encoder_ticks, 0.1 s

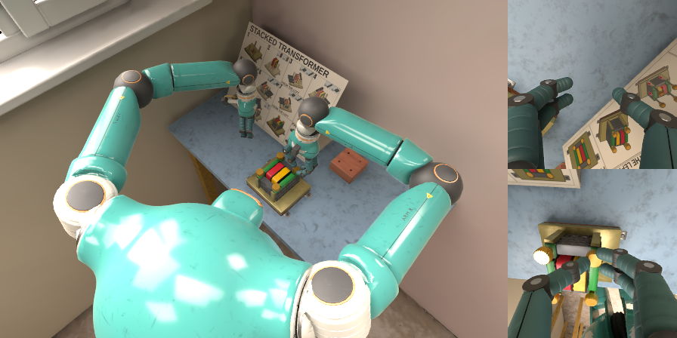R joints 81 46 -67 105 -92 87 5, 417 -69 115, -3 10 -99, -34 -94 -8, 8, tips 0 -11 143, 12 13 145, -12 16 146. L joints 90 42 -84 74 -86 78 60, 541 135 76, -1 0 -100, 98 18 -1, 49, tips 0 34 146, 12 -32 147, -12 -32 147. Torso joints 485. Base. Camera -96 -183 916, 48 24 -84, 37 -93 -6
2973,2567,1287,3239,1001,3034,2100,8,0,-11,143,12,13,145,-12,16,146,3071,2525,1091,2891,1069,2936,2735,49,0,34,146,12,-32,147,-12,-32,147,485,0,0,2048

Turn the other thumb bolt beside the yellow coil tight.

2972,2566,1287,3241,1003,3033,2098,28,0,-25,146,12,23,146,-12,21,146,3071,2525,1091,2892,1069,2936,2736,49,0,34,146,12,-32,146,-12,-33,147,485,0,0,2048
